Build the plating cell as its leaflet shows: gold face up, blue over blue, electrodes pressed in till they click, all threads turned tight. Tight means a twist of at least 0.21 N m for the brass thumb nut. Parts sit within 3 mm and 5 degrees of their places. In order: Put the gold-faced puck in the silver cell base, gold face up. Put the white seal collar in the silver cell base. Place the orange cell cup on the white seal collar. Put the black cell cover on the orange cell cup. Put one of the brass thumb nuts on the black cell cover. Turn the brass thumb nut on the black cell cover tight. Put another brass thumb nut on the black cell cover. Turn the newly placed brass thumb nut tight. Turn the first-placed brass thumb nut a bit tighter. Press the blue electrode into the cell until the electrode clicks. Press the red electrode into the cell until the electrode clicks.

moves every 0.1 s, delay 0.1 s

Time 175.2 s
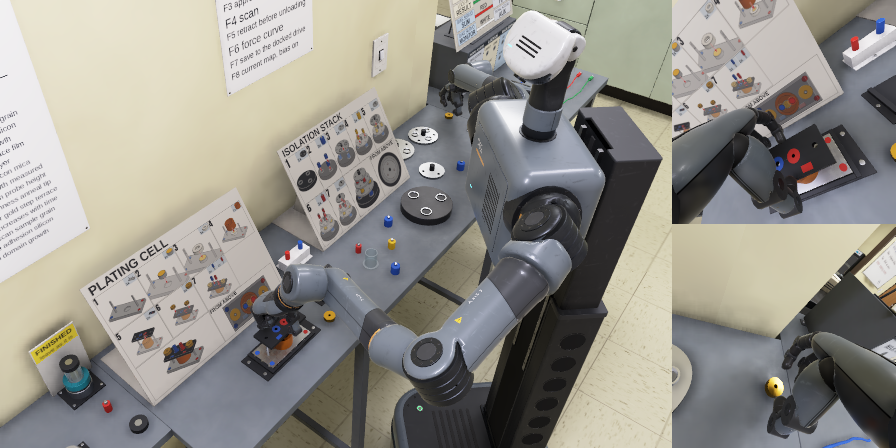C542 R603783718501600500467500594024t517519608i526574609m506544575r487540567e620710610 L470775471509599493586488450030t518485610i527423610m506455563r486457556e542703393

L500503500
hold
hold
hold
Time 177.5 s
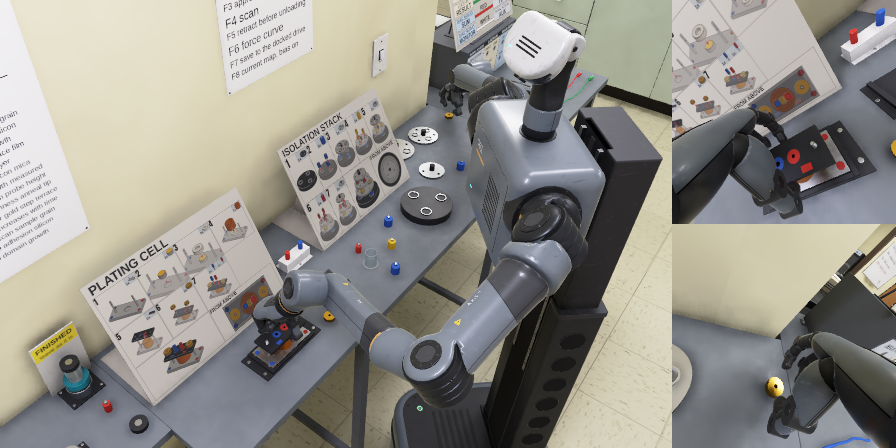C542 R603783718501600500467500594024t517519608i526574609m506544575r487540567e620710610 L471777471509599493586488450036t517489616i527420616m506455563r486457556e542704393

L500477500t500501499m500500506e498486495
L500482500i500498500m500500506r500501505e497487497
L500489500m500500506r500501505
Lt500501500m500501505r500501505
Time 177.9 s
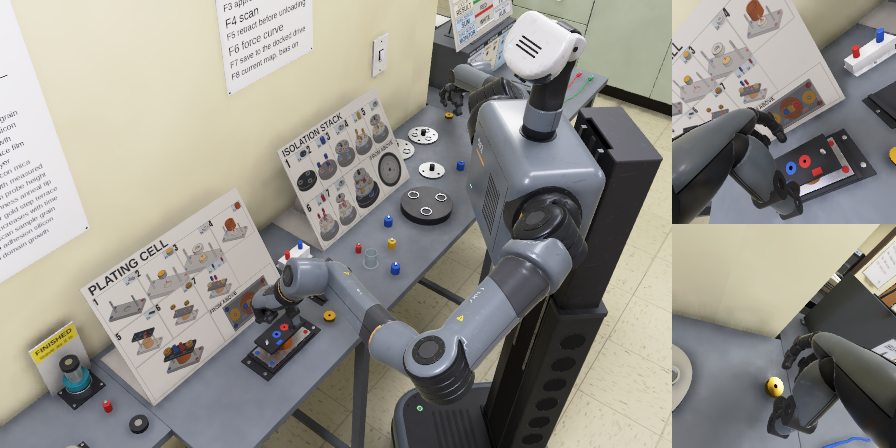C542 R603783718501600500467500594024t517519608i526574609m506544575r487540567e620710610 L471769471509599493586489450037t517490615i527418616m506455570r487458562e541699392

Lr500501504
Lm500500502
Lm500500501
L502500501500499500500t501495493i500505494
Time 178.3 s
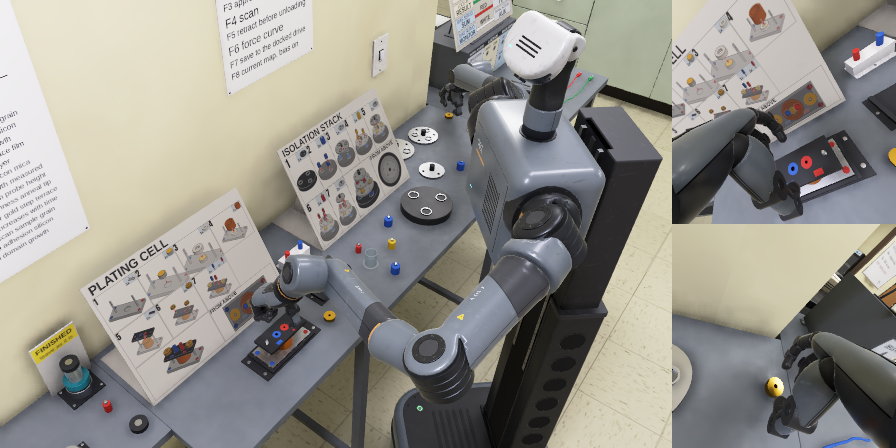C542 R603783718501600500467500594024t517519608i526574609m506544575r487540567e620710610 L471768471509599493586488450038t516491615i527417616m506456575r487459566e541699392

L506500504500498500500t501491492i500505493
L513501509501495501500t501496494i500504494
L521503514501491502500t500497498i500504498
L528506519502488503500i500499500
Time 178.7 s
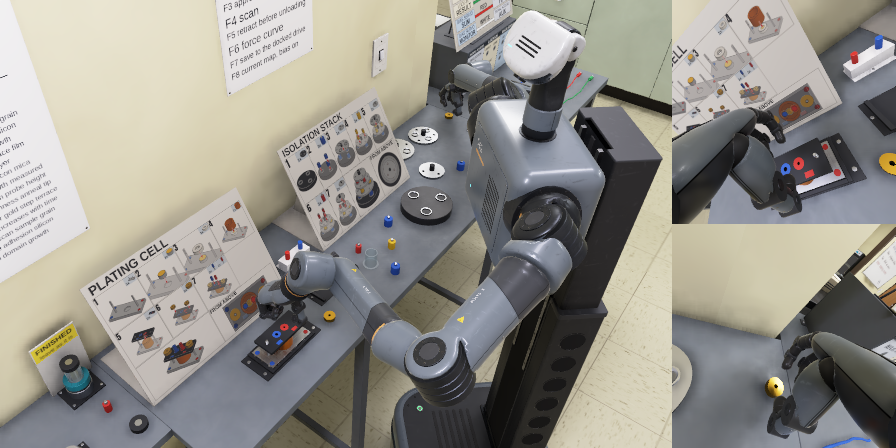C542 R603783718501600500467500594024t517519608i526574609m506544575r487540567e620710610 L476769475508599494590490457028t518484608i527423609m506456575r487459566e543702392

L533509522502486503500t500495499i500502499m500500499r500500499
L535513523502485503500t500498500i500502500m500500501r500500501
L534516524502485503500t500498499i500504499m500500499r500501500e506529515
L530519521501486503500t500494499i499508498m500500497r500500498e505528517
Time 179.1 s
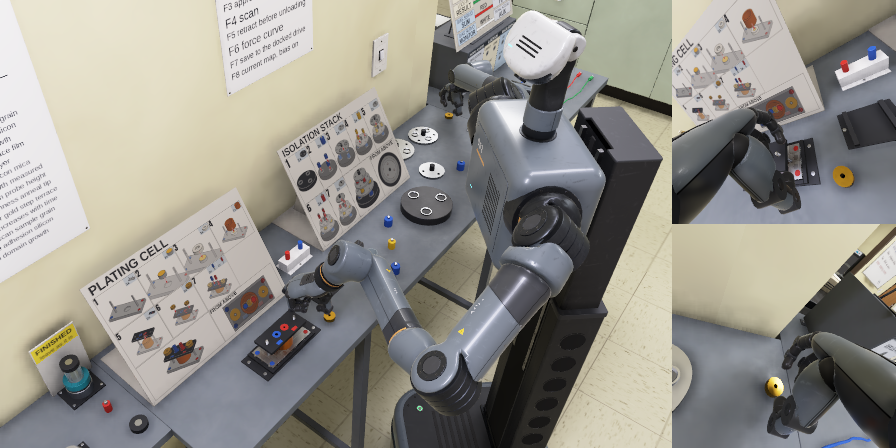C542 R603783718501600500467500594024t517519608i526574609m506544575r487540567e620710610 L492775487503600499598496481023t518480607i526426608m506456574r487460567e546714396

L525521517501487503500t500499500i500501500m500500499r500500499e506526518
L517520512501490503500t500502501m500500501r500500501
L509516506500494502500
L504510501500497500500t500502500
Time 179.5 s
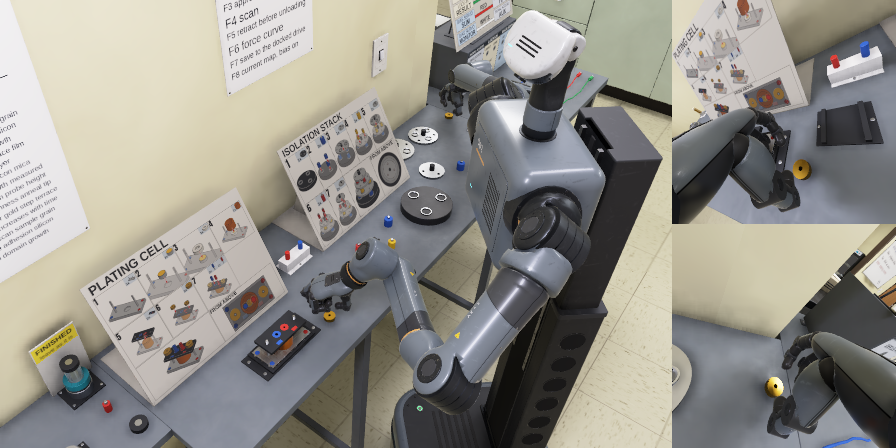C542 R603783718501600500467500594024t517519608i526574609m506544575r487540567e620710610 L498782491500600500600500494022t517480608i526427609m506456574r487460567e549723402

L501504500
hold
hold
hold
L499505500
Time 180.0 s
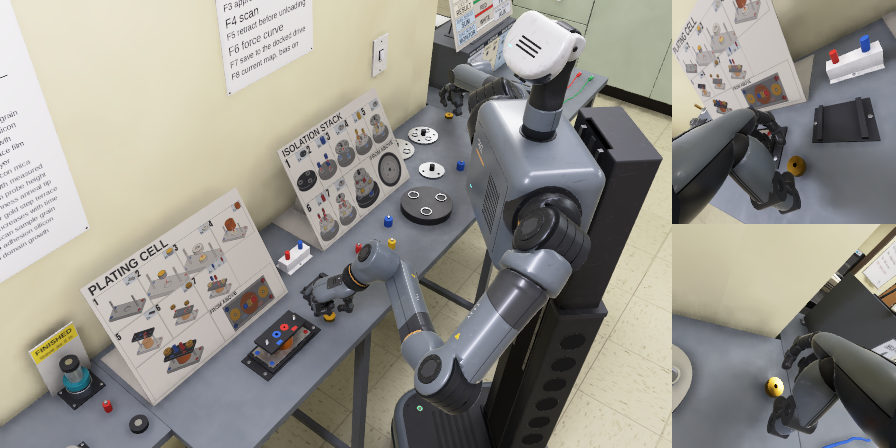C542 R603783718501600500467500594024t517519608i526574609m506544575r487540567e620710610 L499783491500600501600500495023t517481607i526427609m506456574r487460567e549724402

L499512500
L500518500
L500520500
L500514500
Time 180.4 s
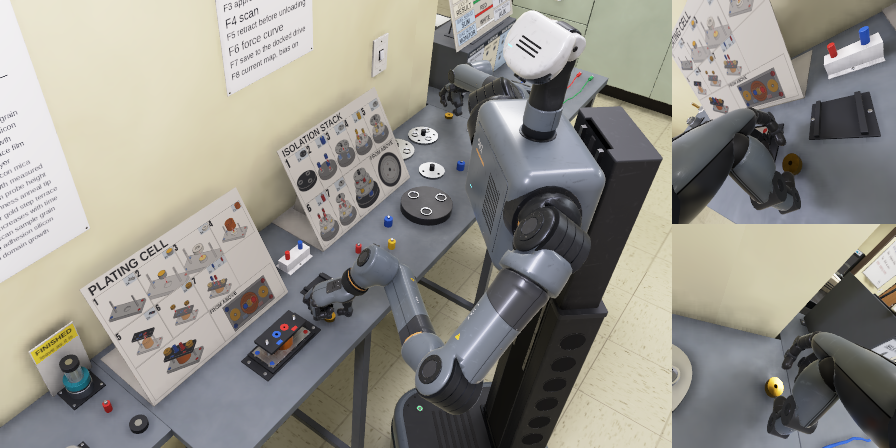C542 R603783718501600500467500594024t517519608i526574609m506544575r487540567e620710610 L498789491501600500600499495023t517481607i526427609m506456574r487460567e551726404

L500506500
hold
L500501500
hold
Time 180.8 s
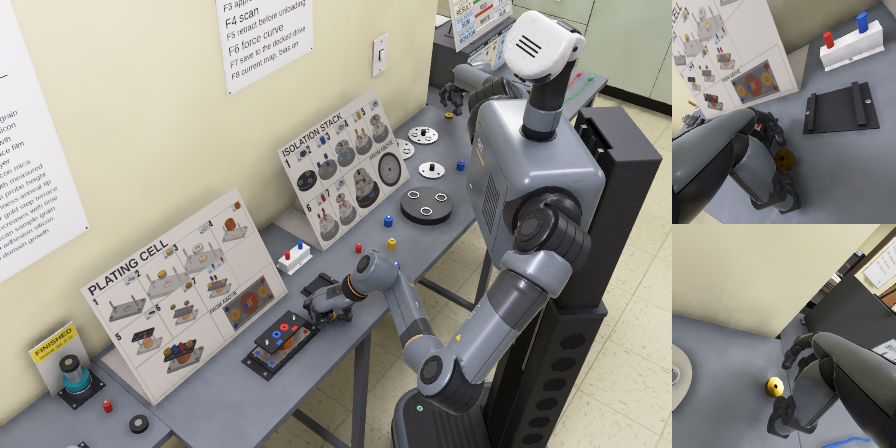C542 R603783718501600500467500594024t517519608i526574609m506544575r487540567e620710610 L498792491500600500600500495023t517481607i526427609m506456574r487460567e551727404

hold
L501500500t500497500i500502500
L502500500t500495500i500505500
hold
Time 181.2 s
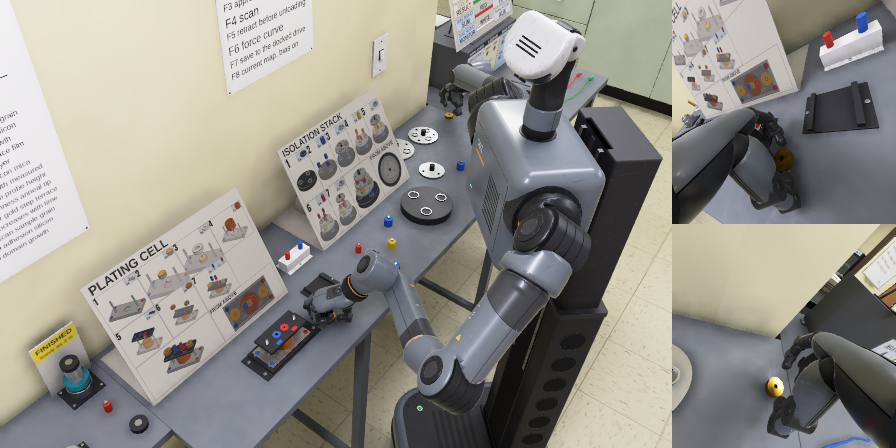C542 R603783718501600500467500594024t517519608i526574609m506544575r487540567e620710610 L499792491500600501600500495020t517479607i526429609m506456574r487460567e551727404

Li500505500
Lt500498500i500505500
Li500505500
Lt500498500i500505500
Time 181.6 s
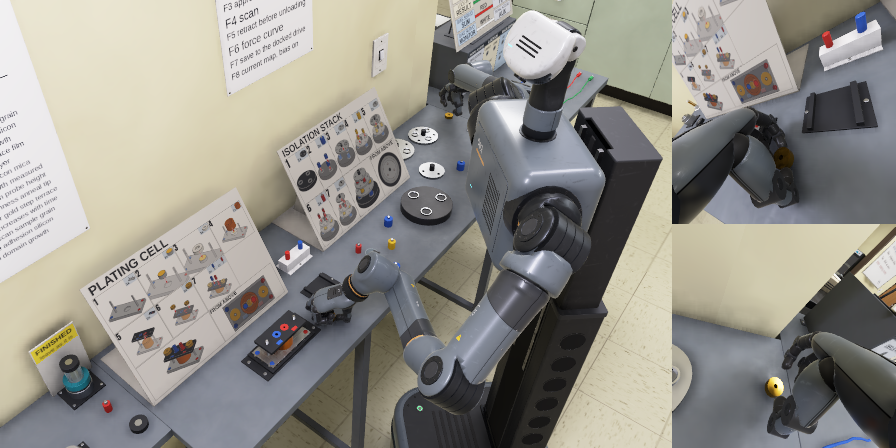C542 R603783718501600500467500594024t517519608i526574609m506544575r487540567e620710610 L499792491500600501600500495014t517475608i526435609m506456574r487460567e551727404

Lt500500499i500501499
Lt501495498i500505497m500500498r500500498
Lt501491497i499508496m500500497r500500497
L500498500t501490497i499509496m500500497
L500493500t501489497i499511496m500500497r500500497e496496499
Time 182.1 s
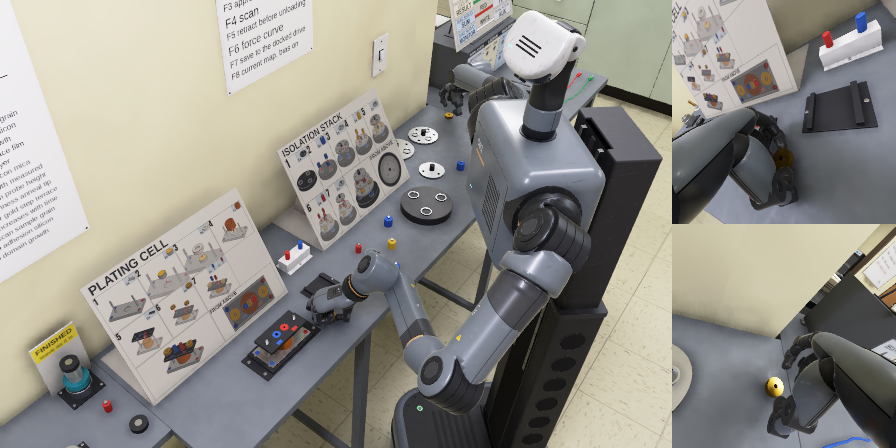C542 R603783718501600500467500594024t517519608i526574609m506544575r487540567e620710610 L499792491500600500600500495011t517474607i526436608m506456572r487460565e551727404

L500486499500498500500m500500497r500500497e495495498
L501474495500488500500m500500497r500500497e498499501
L498463491500479500500i499511495m500500497r500500497e498502505
L486462484500474500500e495501508
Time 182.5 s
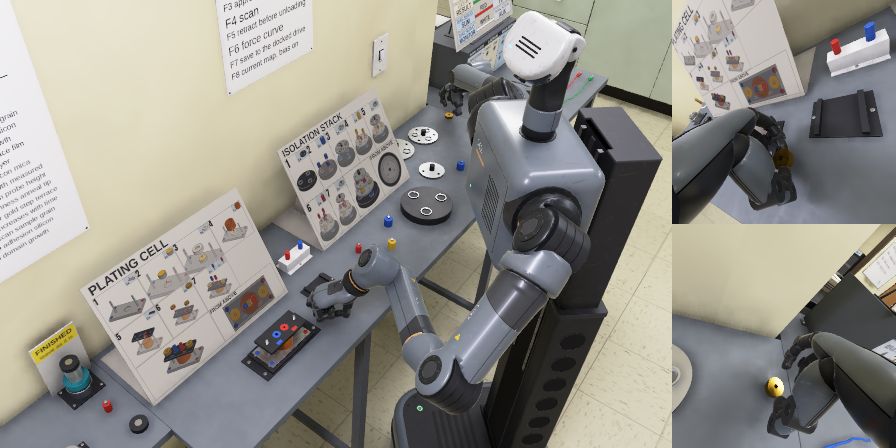C542 R603783718501600500467500594024t517519608i526574609m506544575r487540567e620710610 L499783490500600501600500507011t516473608i525437609m506456569r487460561e550726404

L470467477499474500500m500500497r500499497e491498509
L456481474499482500500e489493505
L449494472499490500500m500500497r500499498e489490501
L454498470500485500500e490493504
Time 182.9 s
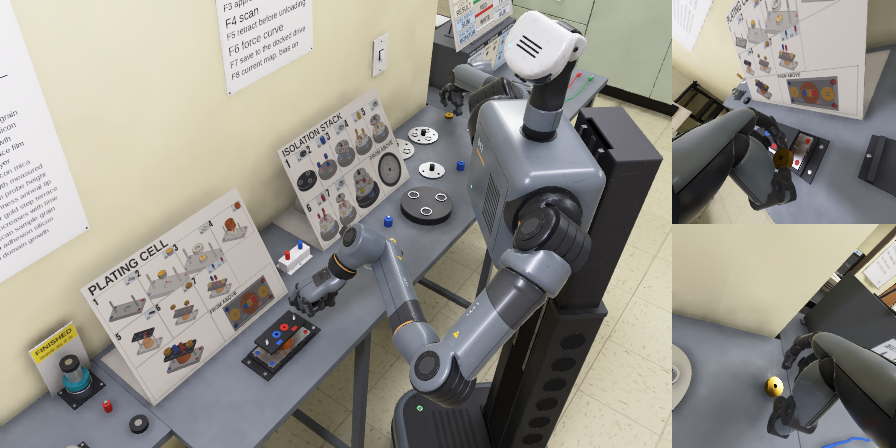C542 R603783718501600500467500594024t517519608i526574609m506544575r487540567e620710610 L484772480500600500593500537011t516473608i525437609m506456565r487459558e546724406

L463497470500476500500e491498511
L476498475500469501500t503489496m500499499r500499499e492503519
L485499481500465501500e492506524
L489501485499464500500
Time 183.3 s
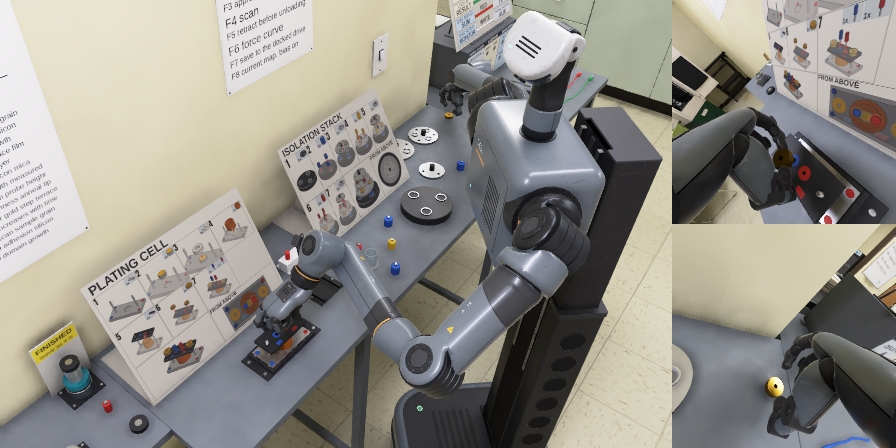C542 R603783718501600500467500594024t517519608i526574609m506544575r487540567e620710610 L469772467500600501567499574011t516473608i525436609m506455563r487458557e542724413

L491503488499464500500
L493504492499467501500
L495505495500472500500
L497504497500481500500e494498518
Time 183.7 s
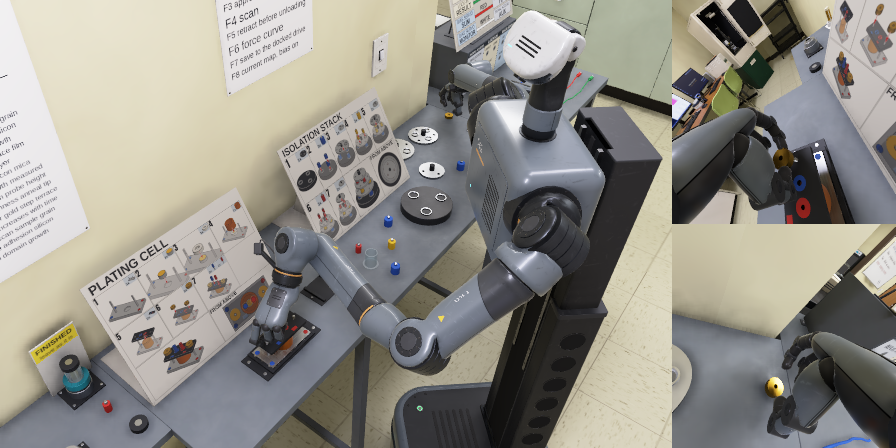C542 R603783718501600500467500594024t517519608i526574609m506544575r487540567e620710610 L466773463500600500528500596011t516473608i525436609m506455563r486458557e539727427

L499503498499489500500e495497509
L500501499
L500500500500499500500
hold
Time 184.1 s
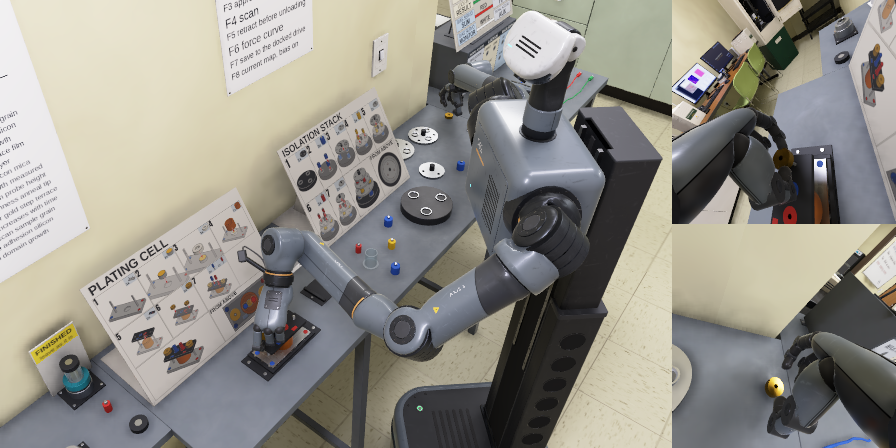C542 R603783718501600500467500594024t517519608i526574609m506544575r487540567e620710610 L466774462501600500514500599011t516473608i525436609m506455563r486458557e538726429

hold
L499501501
L499503502
L499505501
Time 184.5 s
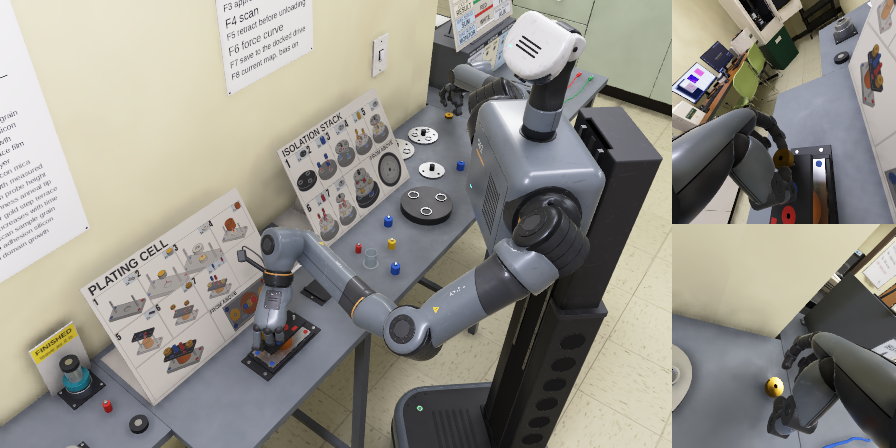C542 R603783718501600500467500594024t517519608i526574609m506544575r487540567e620710610 L465775463500600500514500599011t516473608i525436609m506455563r486458557e538726430

L499506500
L500505500
L500503500
L500502500
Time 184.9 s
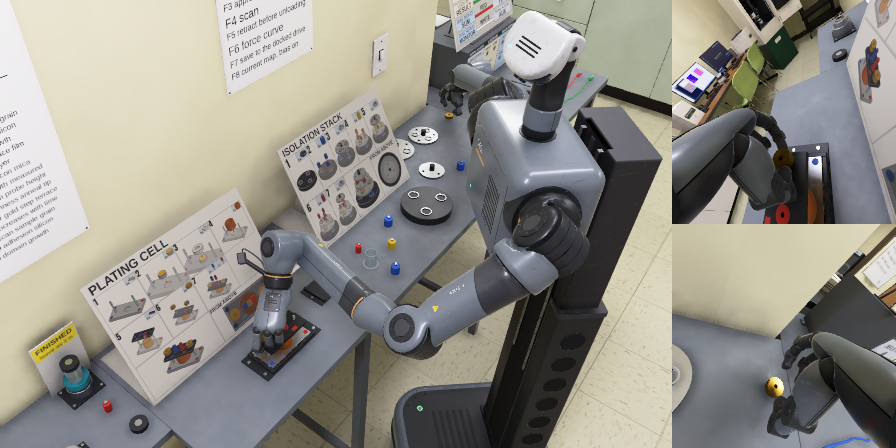C542 R603783718501600500467500594024t517519608i526574609m506544575r487540567e620710610 L465777463500600500514500599011t516473608i525436609m506455563r486458557e538726430

hold
hold
L500500500500510500500
L500500500500521500500
L500500499500532500500e507496467
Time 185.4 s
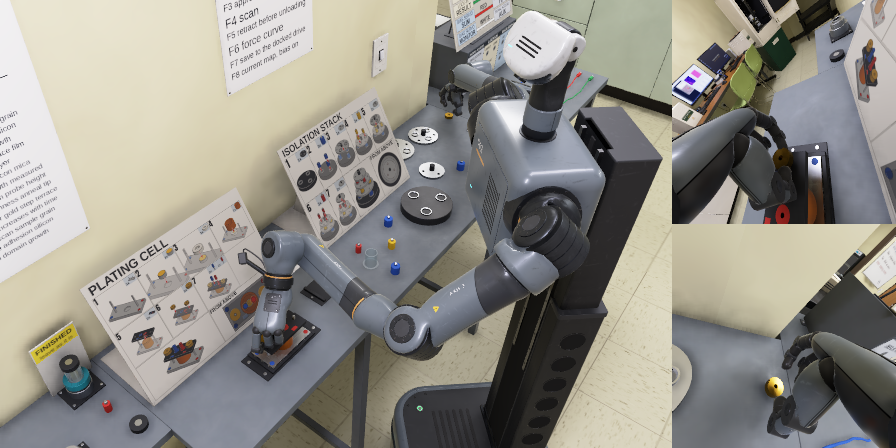C542 R603783718501600500467500594024t517519608i526574609m506544575r487540567e620710610 L465777463500600500524500597011t517473608i525436609m506455563r486458557e539727426

L499500499500541500500
L499500499500544500500
L499500499500545500500e512486456
L499500500501546500500
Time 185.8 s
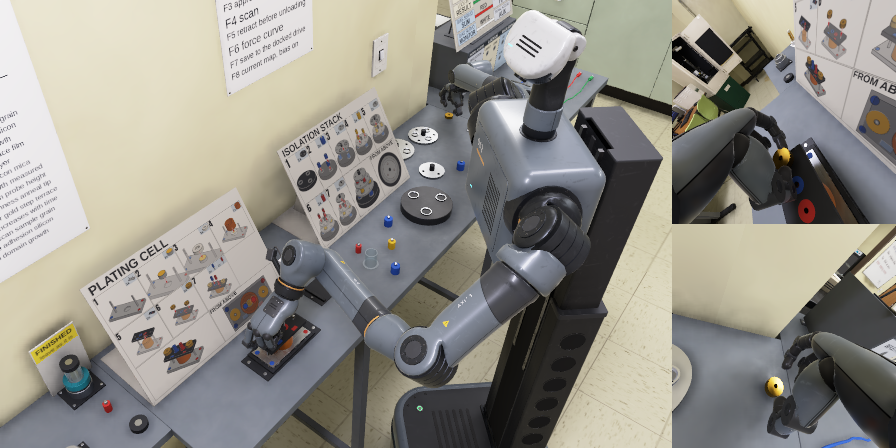C542 R603783718501600500467500594024t517519608i526574609m506544575r487540567e620710610 L465777463500600499575500566011t517473608i525436609m506455563r486458557e543722408

L499500500501546500500e512479461
L499500500501545500500
L500500500501545500500
L500500500501545500500e502472478
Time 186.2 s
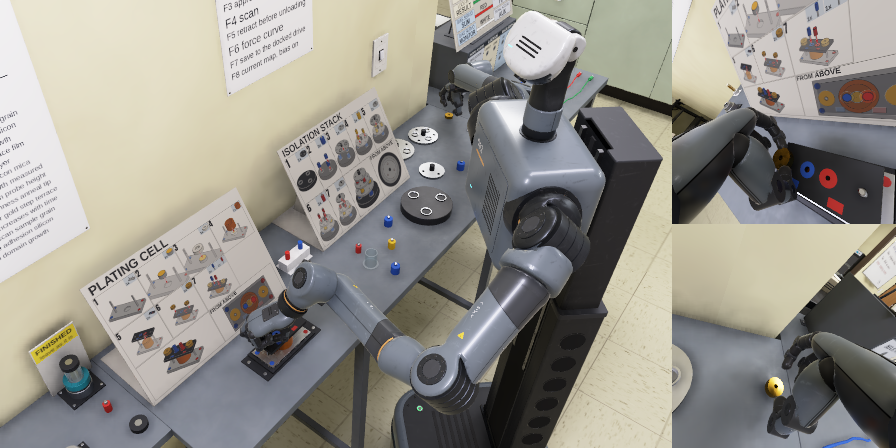C542 R603783718501600500467500594024t517519608i526574609m506544575r487540567e620710610 L464777463500600500600500502011t517473608i525436609m506455563r486458557e548713393

L500500501500545500500
L500501501501543500500
L499500501501539499500
L499500500500535499500
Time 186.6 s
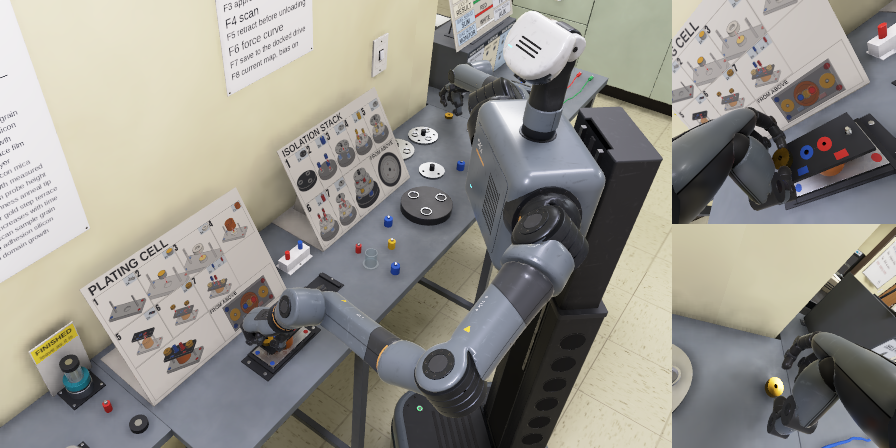C542 R603783718501600500467500594024t517519608i526574609m506544575r487540567e620710610 L464777463500600500580500440011t516473607i525436609m506455563r486458557e544698389

L499500500500532500500
L499500500500530500500
L499500500500533500500e491512514
L499501500500538500500
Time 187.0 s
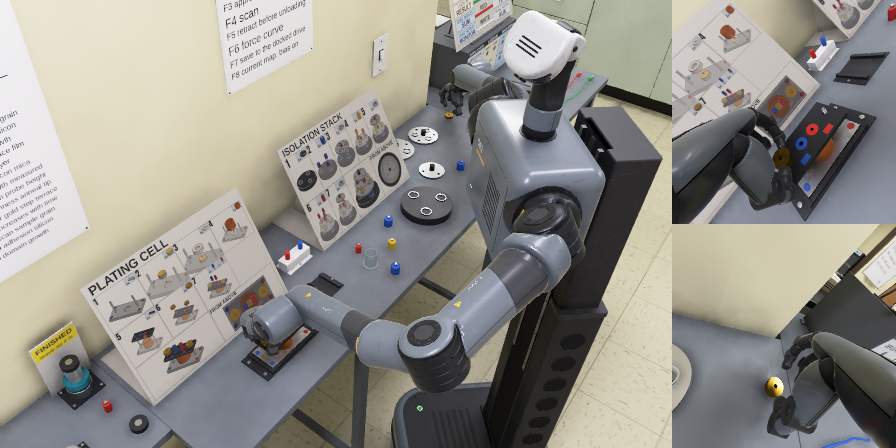C542 R603783718501600500467500594024t517519608i526574609m506544575r487540567e620710610 L464777463500600500542500409011t517473608i525436609m506455563r486458557e538694394

L499501500500542499500
L500501501499544499500
L500500501499545499500
L500500501500546499500
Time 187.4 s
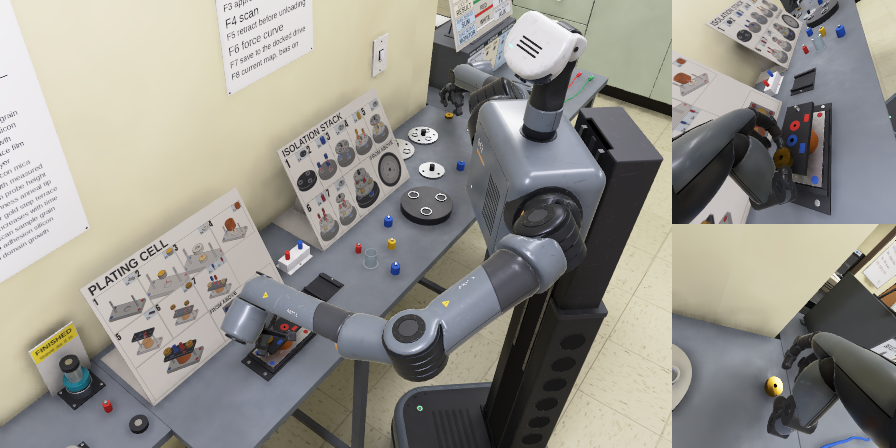C542 R603783718501600500467500594024t517519608i526574609m506544575r487540567e620710610 L464777464500600500480500402011t517473608i525436609m506455563r486458557e530700409

L500501500500542499500
L501501500499532499500
L501500500498521499500
hold
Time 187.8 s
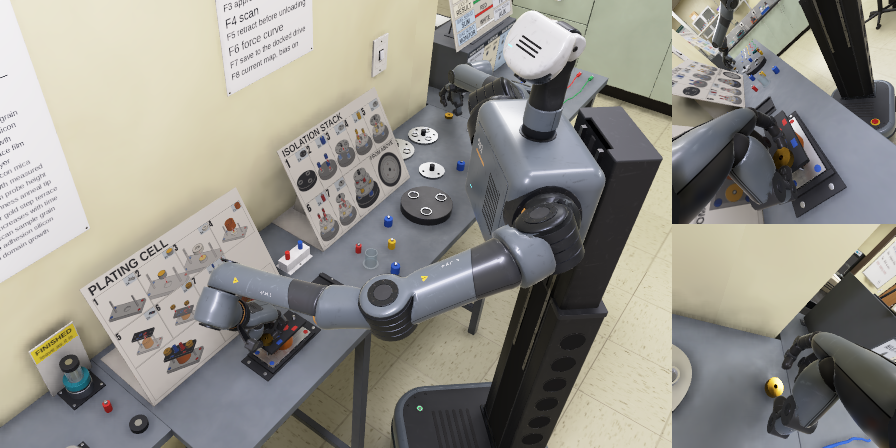C542 R603783718501600500467500594024t517519608i526574609m506544575r487540567e620710610 L464777464500600501431501427011t517473607i525436609m506455563r486458557e523700428

L500500499499503500500
hold
hold
L500501501499499499500t502494498i500507497
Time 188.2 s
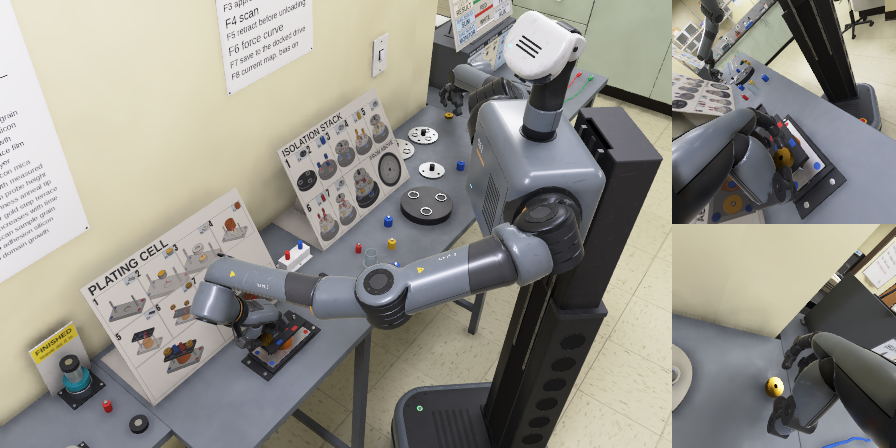C542 R603783718501600500467500594024t517519608i526574609m506544575r487540567e620710610 L464777464500600501427501431011t517473608i525436609m506455563r486458557e523700429

Lt500499500i500501500
Lt500501500i500499500
L501500501500498500500t500502500i500499500
L500500501500490500500t500503500i500498500
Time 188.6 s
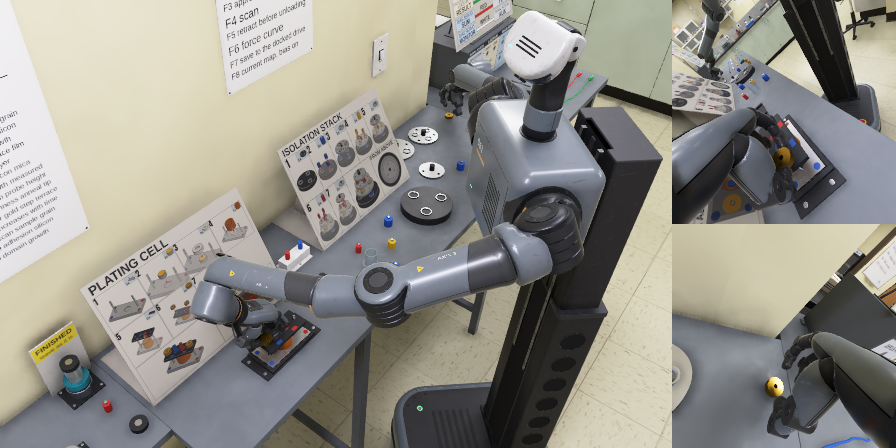C542 R603783718501600500467500594024t517519608i526574609m506544575r487540567e620710610 L464777464501600500428501430013t517474608i526435609m506455563r486458557e523700428

L500499501500481500500t500503500i500498500e506499471
L499497499500469500500t500507500i501492500m500501504r500501503
L499496498501460500500i501494500m500500506r500502506
L500496497501456501500m500500506r500502507e523495447
